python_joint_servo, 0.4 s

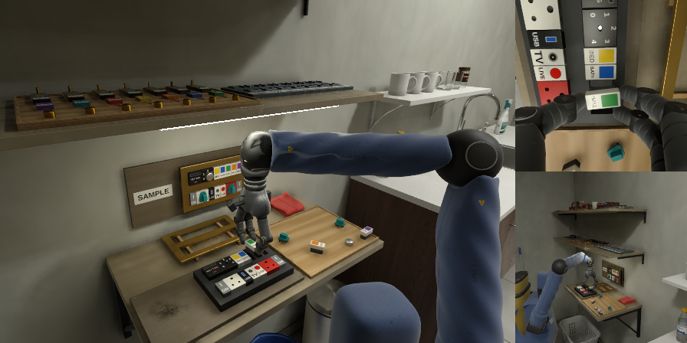R joints 157 10 -108 99 -75 64 155, 524 104 80, 1 0 -100, 93 38 1, 38, tips 0 -30 177, 15 32 178, -15 28 178. Torso joints 185. Base. Camera -209 233 602, 91 -17 -38, -17 -98 2
arm.servo_j([2.744, 0.169, -1.885, 1.731, -1.306, 1.111, 2.706])
arm.gripper.move(0.038)
arm.move_thumb(0.000, -0.030, 0.177)
arm.move_index(0.015, 0.032, 0.178)
arm.move_middle(-0.015, 0.028, 0.178)
torso.move(0.185)
base.move(0.000, 0.000, 0.000)

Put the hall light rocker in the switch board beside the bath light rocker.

arm.servo_j([2.733, 0.171, -1.869, 1.732, -1.307, 1.108, 2.743])
arm.gripper.move(0.036)
arm.move_thumb(0.000, -0.028, 0.177)
arm.move_index(0.015, 0.028, 0.178)
arm.move_middle(-0.015, 0.029, 0.178)
